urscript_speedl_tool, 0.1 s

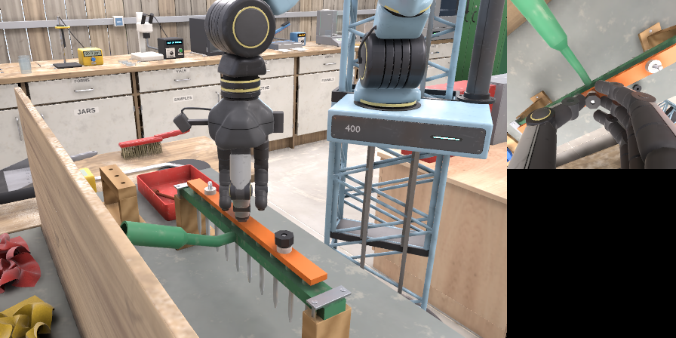R -21 319 675, 0 100 0, 2 0 100, 22, tips 0 -21 175, 30 14 176, 0 24 179, -30 15 176. Camera 495, 0 36 93, 100 1 0

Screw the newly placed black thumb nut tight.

speedl(in_tool([0.000, 0.000, 0.000, 0.00, 0.00, 1.83]), a=5)
rq_move(243)
set_thumb([0.000, 0.000, 0.000])
set_index([0.000, -0.013, -0.001])
set_middle([0.000, 0.000, 0.000])
set_ring([0.000, 0.000, 0.000])
